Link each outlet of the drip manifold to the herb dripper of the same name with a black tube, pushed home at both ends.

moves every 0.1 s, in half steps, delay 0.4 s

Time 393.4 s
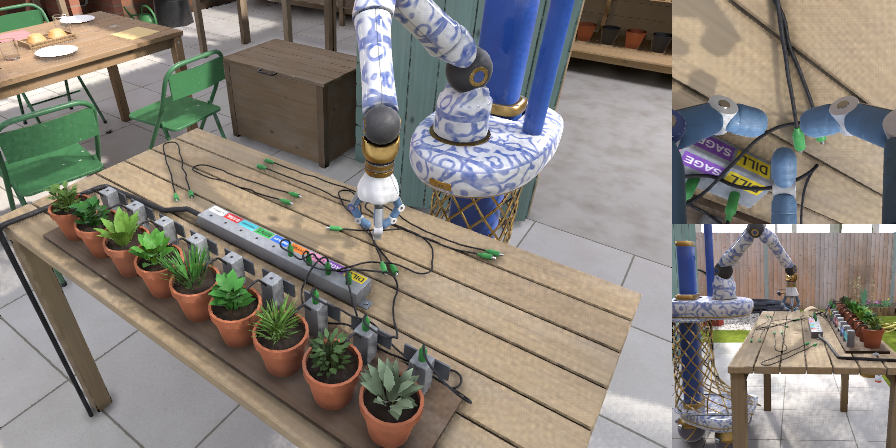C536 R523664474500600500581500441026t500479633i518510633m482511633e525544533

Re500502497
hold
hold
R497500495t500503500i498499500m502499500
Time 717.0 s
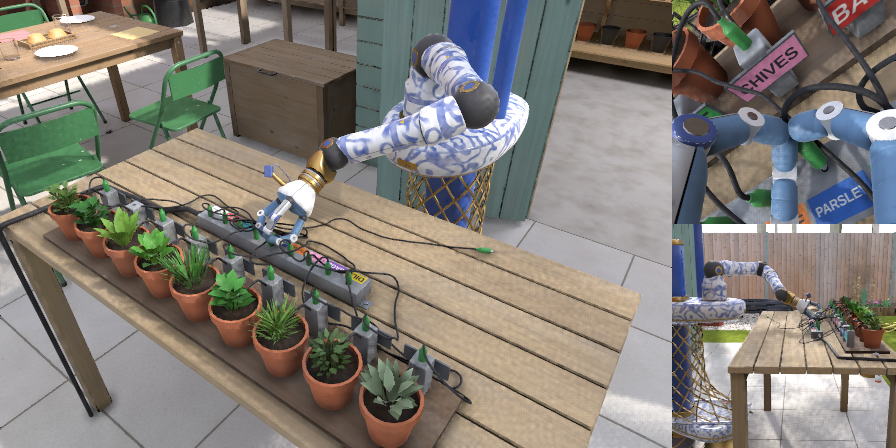C536 R461663468439549437498578562000t500495634i511506633m494504635e572597494

R502500503525498477500
R501500502517498486500t500506497
R500500503i496500498
Rt500505497
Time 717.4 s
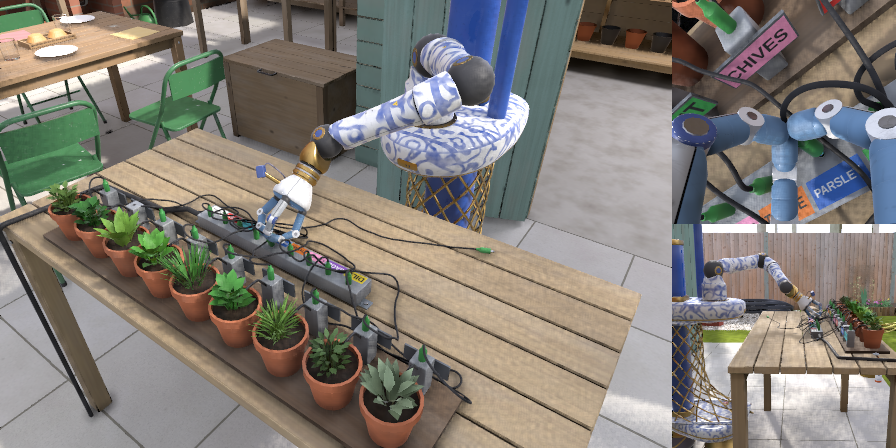C536 R462664469450569448511565575001t500495634i511504633m494504635e566581496

hold
Rm506496496
R502504499502500499500
R503504500510500490500
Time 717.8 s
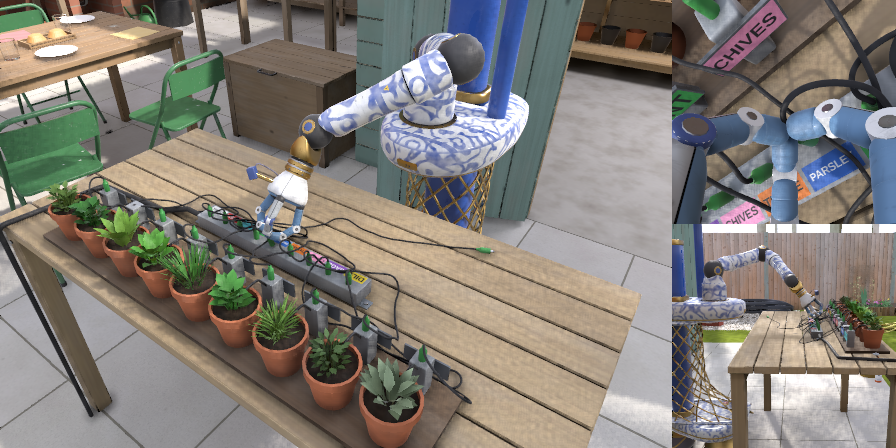C536 R462663470456578455516556581000t500496634i512505633m494504635e563577498

R505504504520500480500
R503504505524500475500
R505506504526500474500
R503508505527500473500
